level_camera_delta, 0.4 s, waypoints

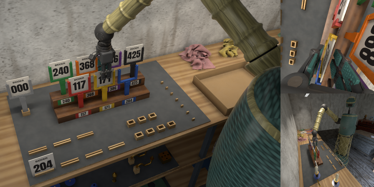R -107 891 1149, 0 100 1, -45 -1 89, 29. Base. Camera 1121, 5 66 75, 100 -8 0

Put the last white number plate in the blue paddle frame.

R486441471500499500500 B500500500
